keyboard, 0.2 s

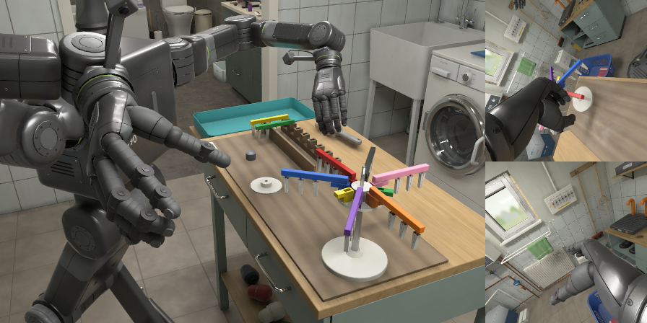R -49 217 367, 84 42 -34, -34 -8 -94, 96, tips 15 -12 123, 21 106 124, 4 106 125, -13 107 122, -28 104 102. L 196 459 1028, 21 96 -17, 32 9 94, 28, tips 15 -25 125, 21 -69 125, 4 -69 126, -13 -69 122, -28 -71 109. Base. Camera 724, -1 47 88, 100 3 0

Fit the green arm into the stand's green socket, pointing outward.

L> a5 f3 w32 q14 j1
